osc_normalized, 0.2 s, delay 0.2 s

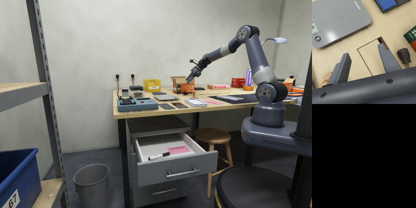R 611 -245 405, 65 11 -75, 46 -85 26, 53. Camera 177 1036 505, 49 -84 -22, -87 -50 -1

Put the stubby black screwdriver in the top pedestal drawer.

[0.047, -0.268, -0.060, 0.006, 0.072, -0.021, 0.04]
